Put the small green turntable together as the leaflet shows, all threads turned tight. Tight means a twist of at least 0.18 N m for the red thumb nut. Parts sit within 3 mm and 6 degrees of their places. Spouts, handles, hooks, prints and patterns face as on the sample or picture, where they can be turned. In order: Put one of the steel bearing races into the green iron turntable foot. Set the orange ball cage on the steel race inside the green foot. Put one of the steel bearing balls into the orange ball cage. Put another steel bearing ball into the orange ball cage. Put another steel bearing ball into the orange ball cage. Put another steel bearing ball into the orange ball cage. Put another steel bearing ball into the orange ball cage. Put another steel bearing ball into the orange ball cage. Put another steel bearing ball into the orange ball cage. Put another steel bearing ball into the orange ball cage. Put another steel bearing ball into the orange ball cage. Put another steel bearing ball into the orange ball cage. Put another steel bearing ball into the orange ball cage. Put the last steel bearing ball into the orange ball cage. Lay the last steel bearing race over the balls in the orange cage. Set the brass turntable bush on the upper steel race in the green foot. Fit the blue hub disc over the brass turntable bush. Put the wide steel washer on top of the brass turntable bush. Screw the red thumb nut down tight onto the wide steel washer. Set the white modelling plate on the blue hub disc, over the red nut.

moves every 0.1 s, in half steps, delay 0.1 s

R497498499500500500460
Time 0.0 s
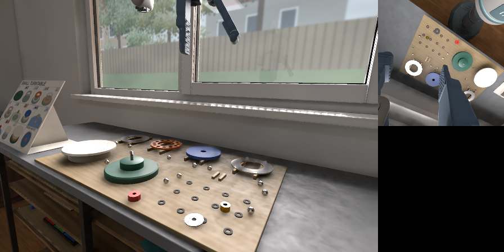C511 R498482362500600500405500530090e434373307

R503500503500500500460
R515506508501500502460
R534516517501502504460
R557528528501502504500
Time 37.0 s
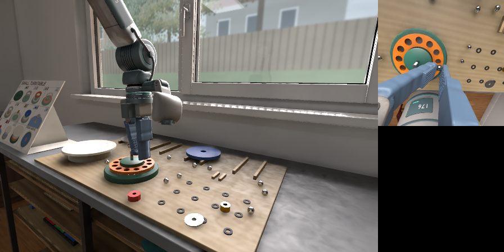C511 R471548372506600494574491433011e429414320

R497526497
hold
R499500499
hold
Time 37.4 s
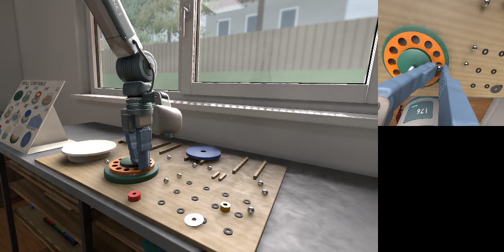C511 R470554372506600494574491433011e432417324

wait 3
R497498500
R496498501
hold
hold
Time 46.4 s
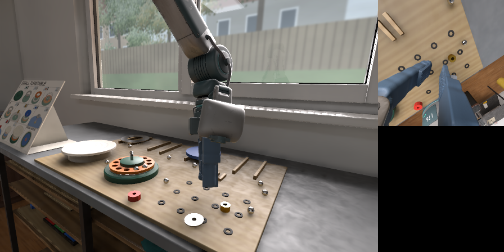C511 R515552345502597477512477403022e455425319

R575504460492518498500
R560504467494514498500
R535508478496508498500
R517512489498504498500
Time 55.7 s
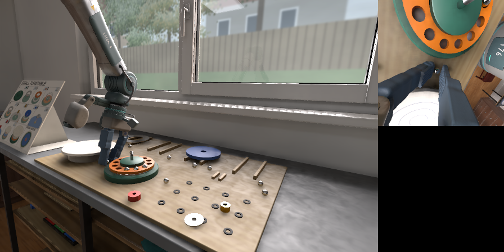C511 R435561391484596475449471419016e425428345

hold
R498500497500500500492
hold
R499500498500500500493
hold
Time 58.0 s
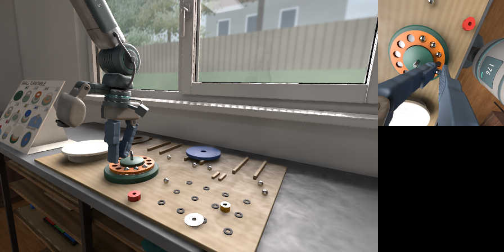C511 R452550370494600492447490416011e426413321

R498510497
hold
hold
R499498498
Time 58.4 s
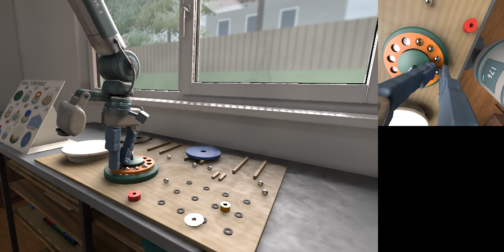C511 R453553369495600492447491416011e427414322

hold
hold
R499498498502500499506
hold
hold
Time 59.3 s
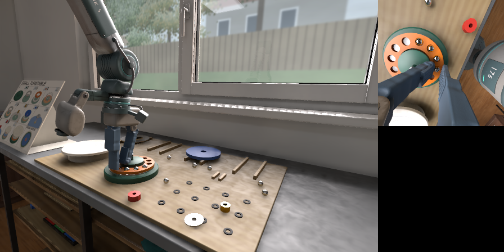C511 R453553369496600493447492416016e426414322

R499474503498500501500
R495454518498504501500
R491444537497508502505
R485464568495516503500
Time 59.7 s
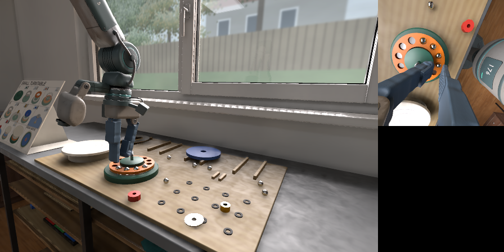C511 R452547372495600492446491417017e425413320

R480494594495522506500
R477514607493524508500
R476516607492524506500
R476516605493524507500
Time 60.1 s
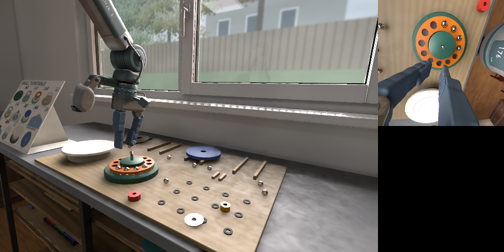C511 R449546391490599488434484426022e426418330

R476516607496526507500
R477518607496526507500
R477516606496524507500
R477516603497524508500
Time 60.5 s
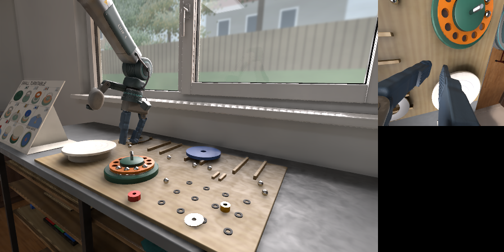C511 R444549413483597485423477440022e428430347

R479514597499522509500
R483514581499518506500
R488512562500514504500
R492512536500510504500
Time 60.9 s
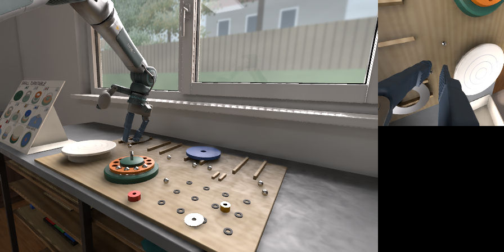C511 R440553432476596485417472452022e430444360

R496512516
R500508504502502501500
R500502500
hold
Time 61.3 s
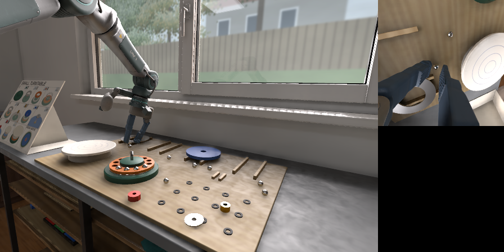C511 R439555435474596486416470455022e430449364

hold
hold
R497504497500500500494
R495512496
R494520495
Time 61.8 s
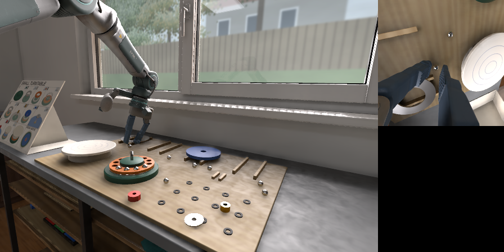C511 R439556435474596486416470455018e430449363

R495522497
R497518497
R499512497
R501506498
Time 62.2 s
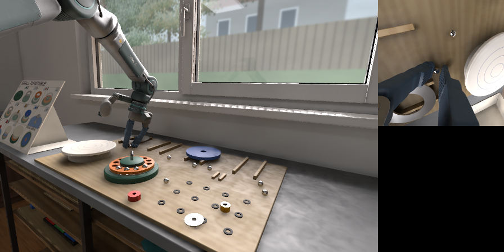C511 R438561435474596486416470455016e430450365

hold
R499500497500500500492
hold
hold
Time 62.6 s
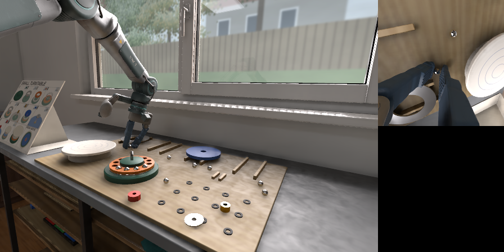C511 R438561435474596486416470455012e430451365

hold
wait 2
R499488497501500498506
R500474491
R504458469502500496500
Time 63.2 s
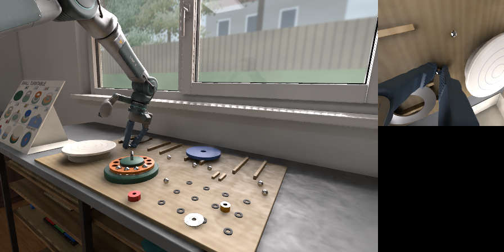C511 R438561435474596486416471455011e430450365

R508452440503500495500
R513462411505500494500
R517480393504500491500
R517490384502500490500
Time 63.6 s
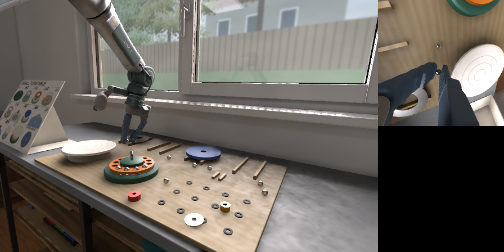C511 R440553424478597489415475454011e429438355

R517490386502500490500
R517490386504500491500
R517492386504500491500
R517492388503500490500
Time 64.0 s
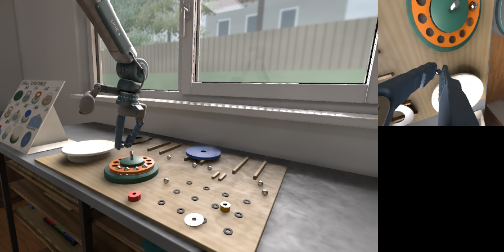C511 R443551401484598493413482454011e427424339

R514492393503500490500
R513498411503500490500
R510506431
R504516462500500496500
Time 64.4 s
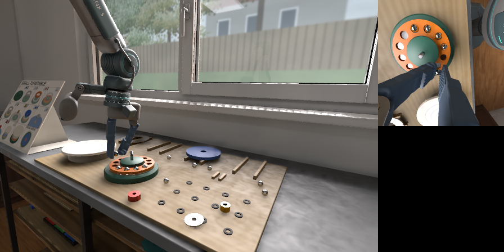C511 R447550380491599496412490454011e425415325

R501518485
R500512496
hold
hold
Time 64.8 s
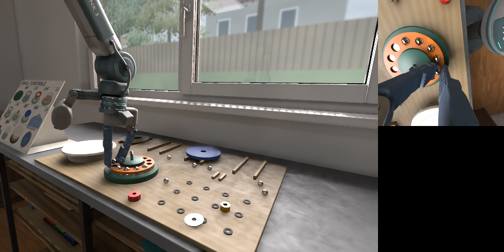C511 R448554375492600496412491454011e425415324

hold
hold
R498496499500498500510
R498496499500498500506
R498498499500500500500
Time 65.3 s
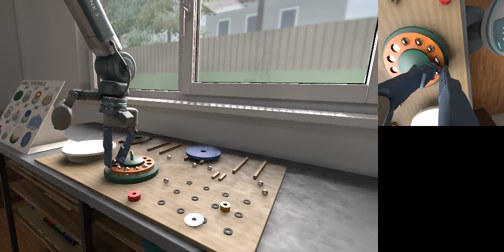C511 R448554374492600496412491453011e425415324

hold
hold
hold
R502486501
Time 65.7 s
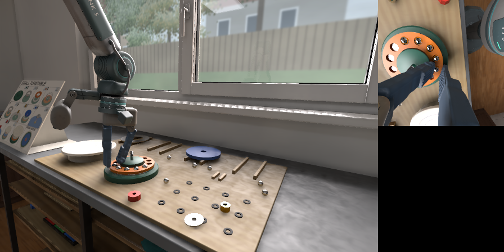C511 R447553374492600496412491453015e425415324

R503472504500502500500
R503452520499506502500
R499444538497514505505
R496466572497526510500
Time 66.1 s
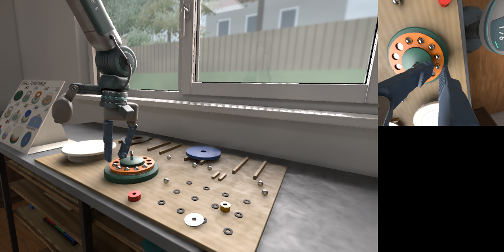C511 R448549376492600496411491455017e424413322

R496496597496534514500
R498518613494538515500
R497520612497538516500
R495518603499538514500
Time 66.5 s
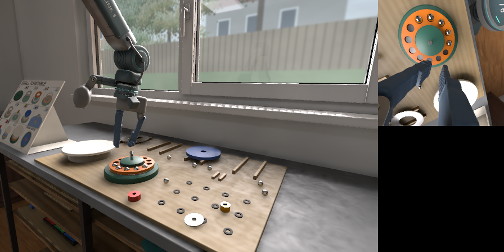C511 R447546394482598495405482475022e428420332

R496516594500534512500
R496522576501528510500
R497530556504520508500
R499528528
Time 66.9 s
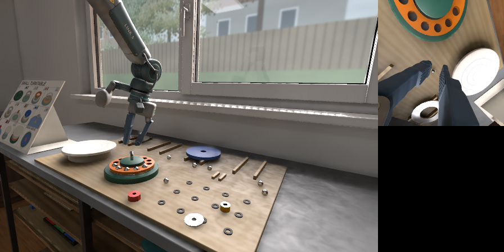C511 R447550414473596498404473499022e433430345

R499520510502504502500
R498510500
hold
hold
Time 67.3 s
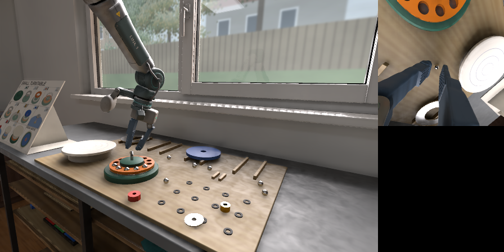C511 R447555418471596501404471503022e435434349

hold
R496504498500500500494
R494512499
R494520497
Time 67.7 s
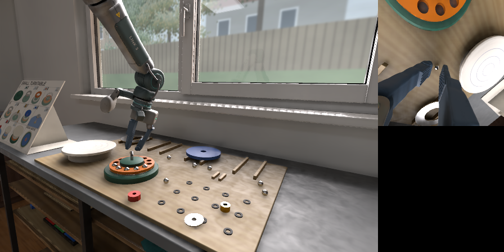C511 R446556418471596501404471503017e435434349

R494522497
R496520498
R498514500
hold
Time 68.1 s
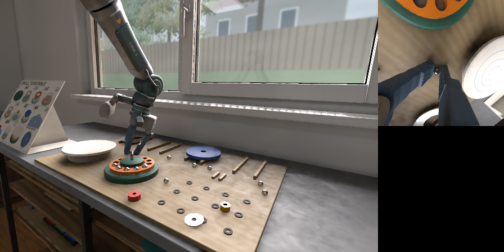C511 R445561418471596501404471503016e435436351

hold
hold
R500500498500500500492
hold
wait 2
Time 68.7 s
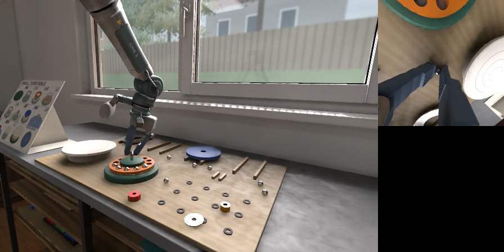C511 R445561418471596501404471503011e435436351

hold
hold
R500488496500500498506
R499476488
R499466464501500494500
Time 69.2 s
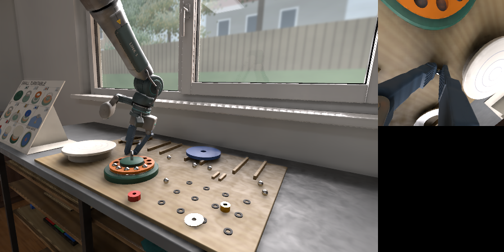C511 R446560418471596501404471503011e435436351

R499464436499500490500
R498468410499500486500
R500474396499500484500
R500478394499500482500
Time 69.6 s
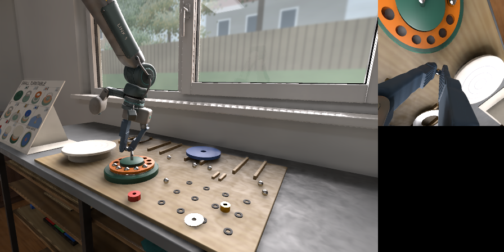C511 R446554404478598501402478503011e431426341

R501480400497500482500
R500490416497500486500
R500500436497500490500
R500510462498500494500
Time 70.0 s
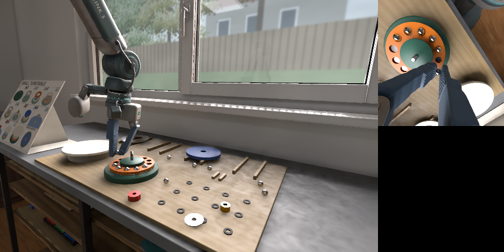C511 R446551385489599501401489503011e426416327

R501514484
R500510496
hold
hold
